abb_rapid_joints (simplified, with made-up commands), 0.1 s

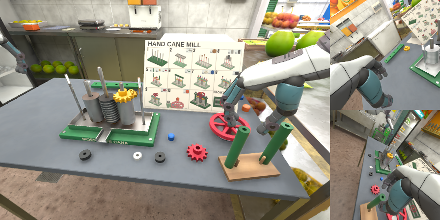R joints 126 65 -62 132 102 -72 7, 551 -143 182, 1 0 -100, 45 89 0, 40, tips 21 28 153, 34 88 155, 9 88 154. L joints -18 92 79 98 97 -75 -5, 673 602 214, 1 0 -100, -97 26 -1, 62, tips 21 -17 153, 34 -99 155, 9 -99 154. Torso joints 236. Base. Head 7 36. Camera 278 12 397, 80 11 -59, 13 -99 0
T_ROB_R: MoveAbsJ [125.8,64.9,-62.4,132.2,101.9,-72.5,6.6], v10, fine, tool0;
T_ROB_R: g_MoveTo 40.3;
T_ROB_R: Set_thumb [21.2,27.7,153.3];
T_ROB_R: Set_index [33.8,88.4,154.7];
T_ROB_R: Set_middle [9.1,88.4,154.2];
T_ROB_L: MoveAbsJ [-18.0,92.0,78.9,97.5,96.9,-74.7,-4.6], v10, fine, tool0;
T_ROB_L: g_MoveTo 62.2;
T_ROB_L: Set_thumb [21.4,-16.5,153.4];
T_ROB_L: Set_index [34.1,-98.8,154.5];
T_ROB_L: Set_middle [9.0,-99.4,154.4];
Set_torso [236.0];
Set_base [0.0,0.0,0.0];
Set_head [7.5,36.0];

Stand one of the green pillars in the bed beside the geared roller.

T_ROB_R: MoveAbsJ [125.4,65.0,-62.5,132.3,101.8,-72.3,6.5], v20, fine, tool0;
T_ROB_R: g_MoveTo 39.3;
T_ROB_R: Set_thumb [21.2,29.6,153.3];
T_ROB_R: Set_index [33.7,86.4,154.7];
T_ROB_R: Set_middle [9.1,86.9,154.2];
T_ROB_L: Set_thumb [21.4,-16.8,153.4];
T_ROB_L: Set_index [33.6,-98.9,154.5];
T_ROB_L: Set_middle [8.9,-100.0,154.4];
Set_base [0.0,0.1,0.0];
Set_head [7.7,36.0];
